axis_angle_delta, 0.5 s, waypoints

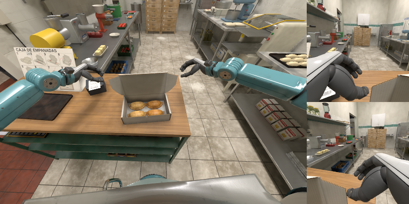R 604 -215 231, 26 68 -68, 97 -18 19, 35, tips 15 22 125, 21 72 125, 4 72 125. L 601 229 230, 27 -68 -68, -96 -19 -18, 34, tips 15 -22 124, 21 -71 125, 4 -71 125. Base. Camera 121 -7 557, 65 -6 -76, -9 -100 0

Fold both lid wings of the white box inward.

right position: -0.4 3.9 -3.1; rotation: 0.03 0.25 0.97 0.3; gripper: 1.7; thumb: 0.0 1.1 0.0; index: 0.0 -1.0 0.0; middle: 0.0 -0.8 0.0
left position: -0.6 -4.0 -3.1; rotation: -0.51 0.51 -0.69 0.1; gripper: 2.0; thumb: 0.0 -0.6 0.0; index: 0.0 0.8 0.0; middle: 0.0 1.0 0.0
base: 0.0 0.0 0.0
